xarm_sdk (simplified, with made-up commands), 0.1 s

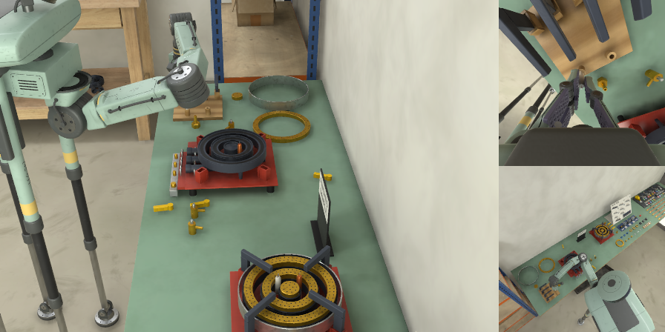R 449 353 93, 0 0 -100, 96 -27 0, 9. Base. Camera 1028 -1371 1005, -17 81 -56, 98 20 -1
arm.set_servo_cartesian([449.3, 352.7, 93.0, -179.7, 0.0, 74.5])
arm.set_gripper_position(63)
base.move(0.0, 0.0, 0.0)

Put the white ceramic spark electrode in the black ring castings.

arm.set_servo_cartesian([455.0, 346.5, 130.8, -179.8, 0.0, 74.5])
arm.set_gripper_position(0)
